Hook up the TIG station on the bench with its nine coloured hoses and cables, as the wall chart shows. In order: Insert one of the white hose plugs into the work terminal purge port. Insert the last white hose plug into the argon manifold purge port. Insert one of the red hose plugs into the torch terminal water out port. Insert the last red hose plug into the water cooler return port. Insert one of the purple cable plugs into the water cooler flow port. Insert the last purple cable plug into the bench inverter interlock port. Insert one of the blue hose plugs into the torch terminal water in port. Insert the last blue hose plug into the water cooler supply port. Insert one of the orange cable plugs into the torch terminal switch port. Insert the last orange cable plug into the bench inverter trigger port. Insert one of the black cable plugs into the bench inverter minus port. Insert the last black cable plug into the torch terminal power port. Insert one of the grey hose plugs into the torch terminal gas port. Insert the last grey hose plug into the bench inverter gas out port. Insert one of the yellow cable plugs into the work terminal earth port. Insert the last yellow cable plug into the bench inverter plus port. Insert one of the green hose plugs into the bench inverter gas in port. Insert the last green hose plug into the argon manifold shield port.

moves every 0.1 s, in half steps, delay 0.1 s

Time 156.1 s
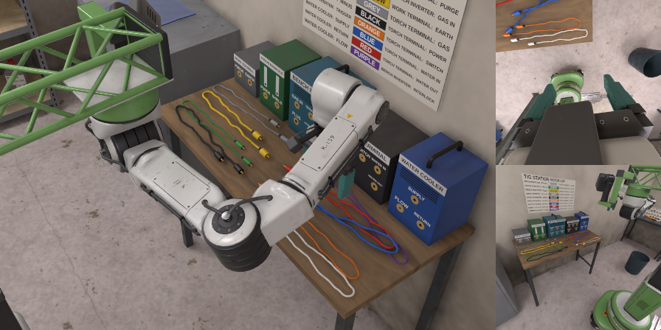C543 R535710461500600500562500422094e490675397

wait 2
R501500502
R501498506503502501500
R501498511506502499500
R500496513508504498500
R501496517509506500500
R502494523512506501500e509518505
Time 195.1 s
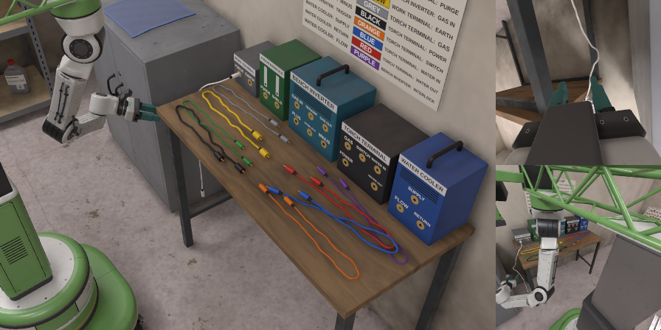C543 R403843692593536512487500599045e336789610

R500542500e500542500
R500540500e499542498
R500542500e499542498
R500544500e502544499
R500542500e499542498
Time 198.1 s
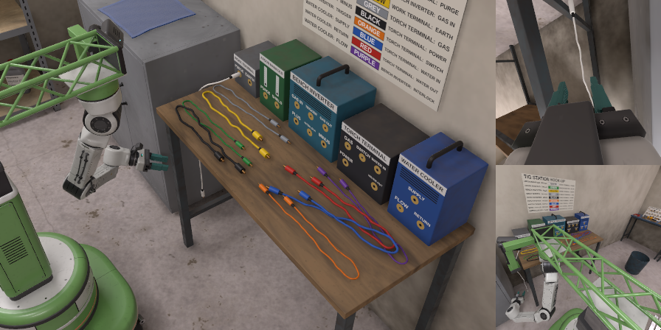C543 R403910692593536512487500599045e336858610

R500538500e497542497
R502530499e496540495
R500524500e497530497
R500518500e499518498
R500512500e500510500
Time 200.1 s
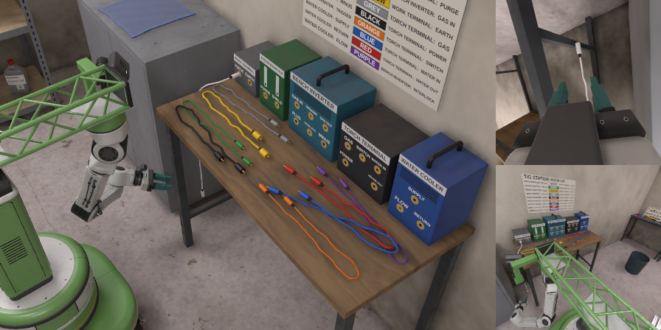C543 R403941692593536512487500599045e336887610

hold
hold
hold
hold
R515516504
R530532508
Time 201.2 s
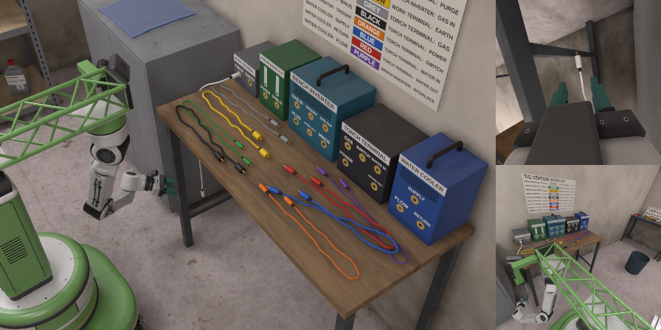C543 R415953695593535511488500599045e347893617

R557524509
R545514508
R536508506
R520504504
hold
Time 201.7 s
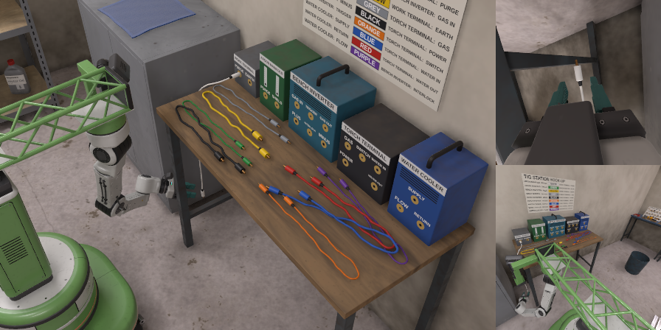C543 R429959697592536512487500599045e356895623

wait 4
R500498500
hold
hold
hold
R510506502500500500485
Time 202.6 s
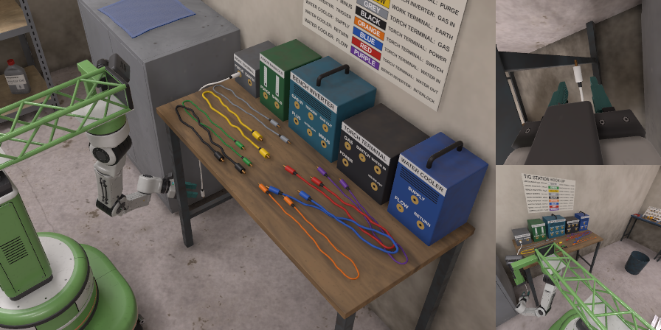C543 R430959698592536512487500599045e356895623

R521512503
R528514504
R527514505
R524514504
R521512502
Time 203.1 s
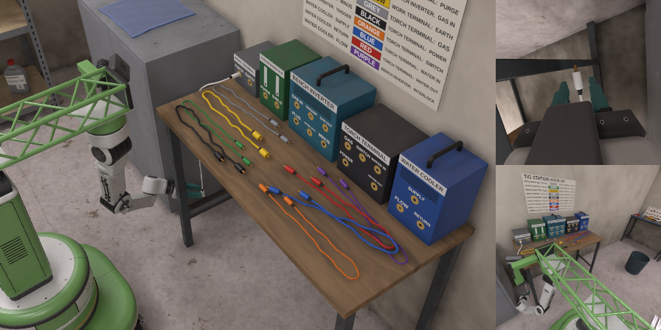C543 R436962699592536512487500599035e360895626

R513508500
hold
hold
R500498500502500499470
hold
hold
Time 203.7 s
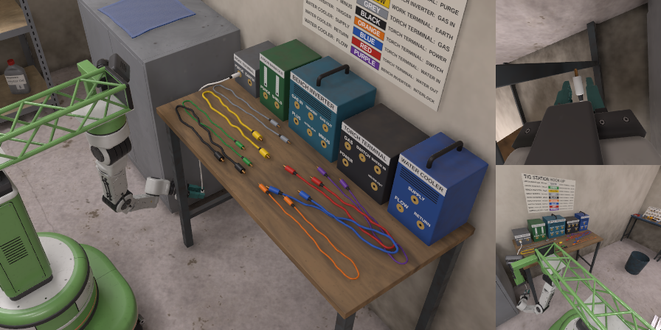C543 R438964699592536512487500599030e362895628

hold
hold
hold
hold
hold
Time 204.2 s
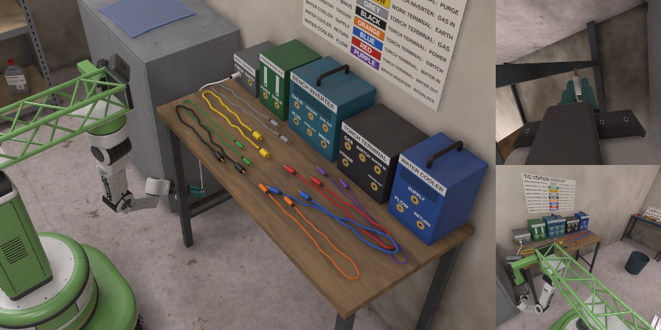C543 R438964699593536512487500599015e362895628

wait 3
R478488499
R454474495e468502473
R438464494e455500464
R430458491500502500500
R428454487500504504500
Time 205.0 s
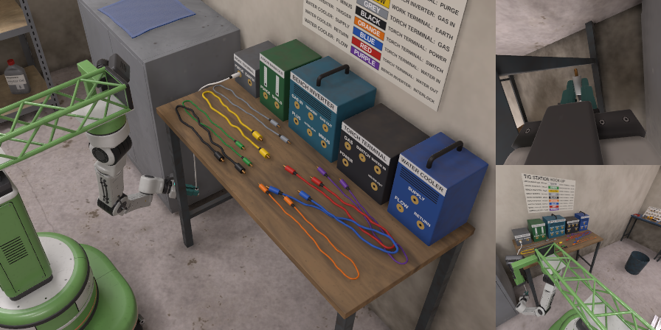C543 R430959698592536513486499599014e356895623

R428450483498508510500
R433446478497512517500
R438442476497514523500
R444442475497516528500
R451444474498518529500
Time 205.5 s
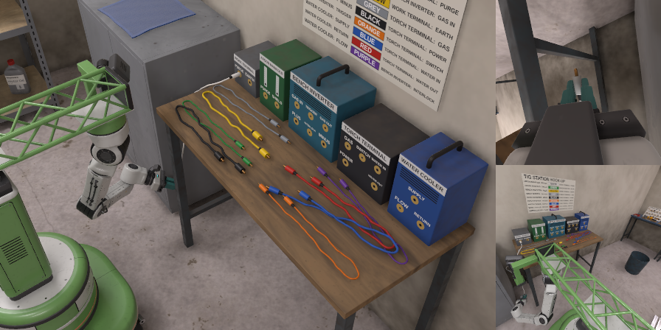C543 R412946694588548506493499600014e337890616

R453446475499520531500
R453446475501518530500e420438528
R452444476501518530500e428436529
R452444476503518530500e436436529
R452444478504518531500
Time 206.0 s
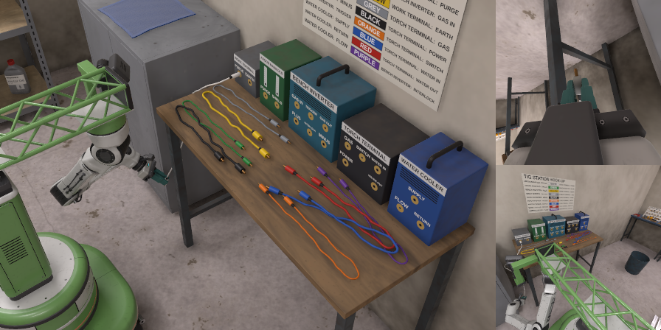C543 R399931687571571494509500600014e316875621

R452444478505518531500
R455446479505518531500
R457450483506516528500
R467460486505512520500
R478472490502508514500
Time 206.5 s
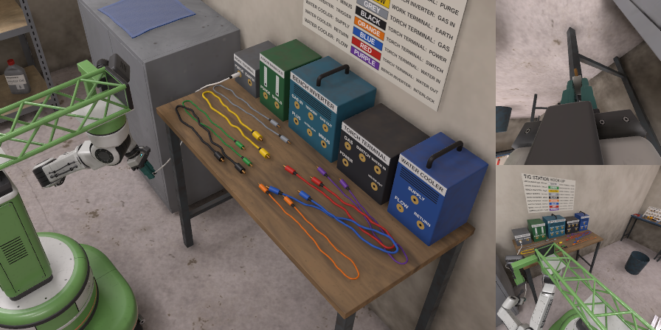C543 R387918682549586489523500597014e302858629

R489486494
R495496498
hold
hold
hold
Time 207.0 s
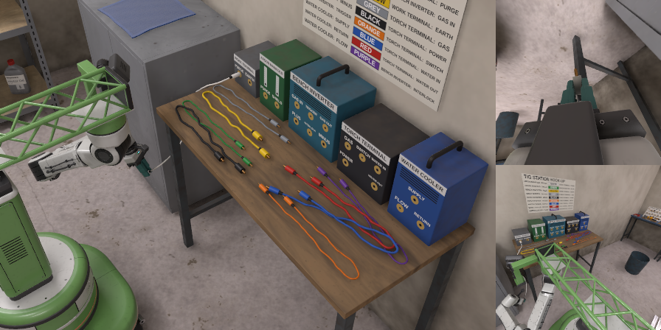C543 R383913680540591488528500596014e300853630

R500498500
R500490500e499488503
R500480500e499478503
R500470500e501470502
R500462500e500464500
R500454500e500458500
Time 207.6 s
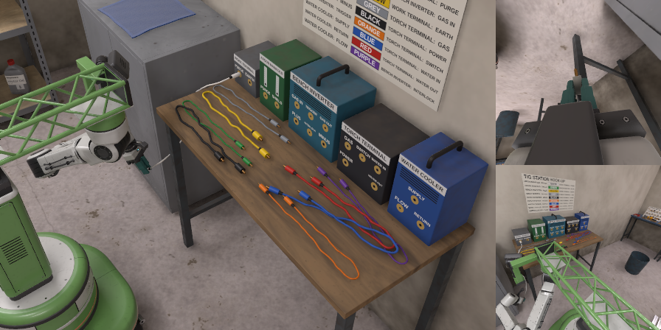C543 R383909680541591488528500596014e300849630

R500446500e499454503
R500450500e499456503
R500460500e500460500
R500460500e500460500
R500460500e500460500
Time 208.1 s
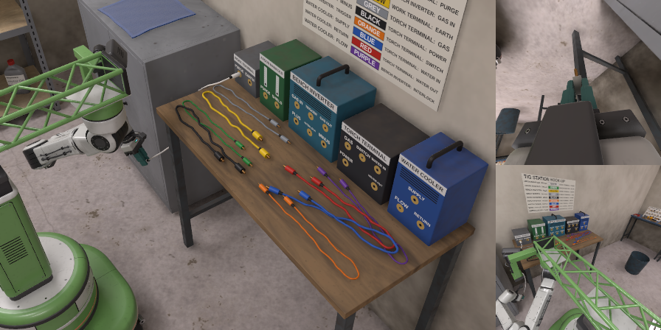C543 R383896680541591488528500596014e299838631

R500462500e502462499
R500460500e502460499
R500456500e500456500
R500454500e500456500
R500456500e500458500
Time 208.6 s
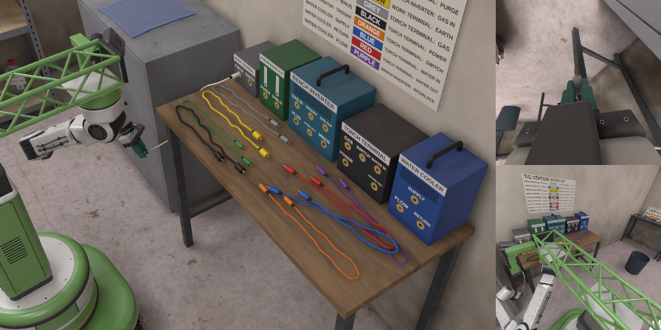C543 R383885680541591488528500596014e300827631

R500460500e500460500
R500460500e500460500
R500460500e500460500
R500458500e500460500
R500460500e500460500
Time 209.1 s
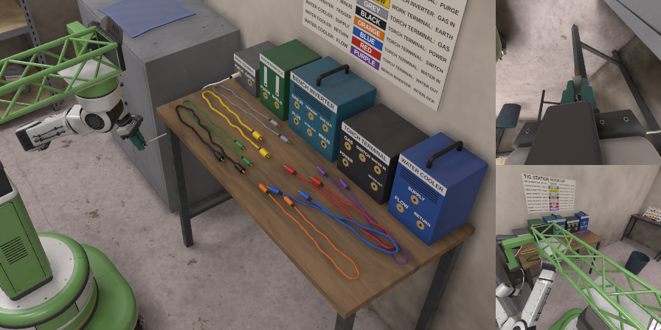C543 R383875680541591488528500596014e299816631

R500460500e500460500
R500462500e500460500
R500460500e500460500
R500460500e500460500
R500458500e500460500
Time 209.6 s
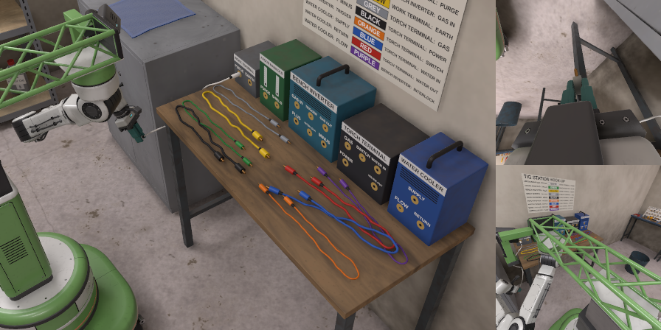C543 R383864680541591488528500596014e299805631

R500460500e500460500
R502462499e502462499
R502470499e504464498
R500478500e504472498
R500488500
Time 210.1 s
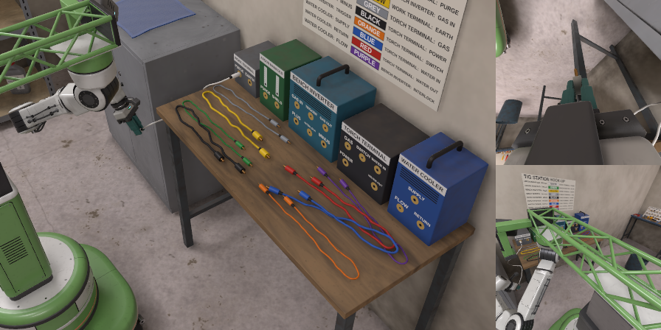C543 R383854680541591488528500596014e300795631

hold
hold
hold
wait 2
R499492498e500492500
R499484498e500484500
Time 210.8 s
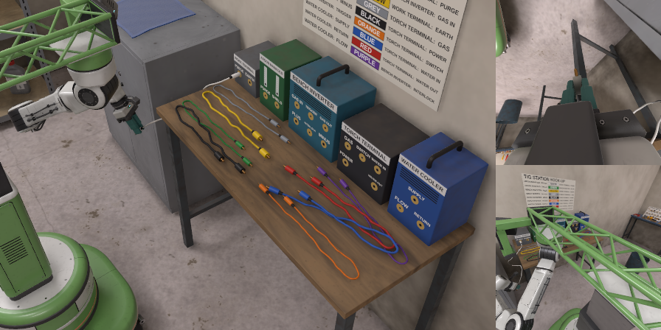C543 R383854680541591488528500596014e300793630

R500474500e500474500
R500466500e500466500
R500456500e500460500
R500448500e498456501
R500450500e499456503
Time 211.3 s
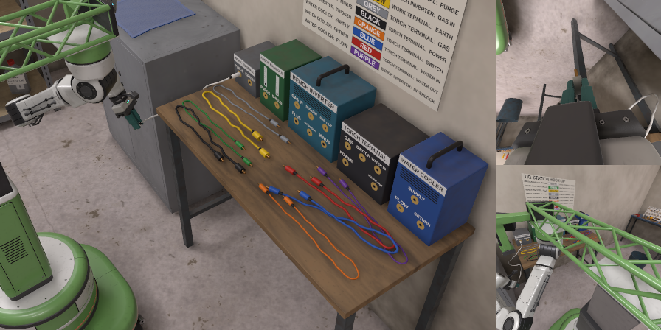C543 R383846680541591488528500596014e300786630

R500456500e501458502
R500456500e500458500
R500456500e500458500
R500458500e500458500
R500458500e500458500
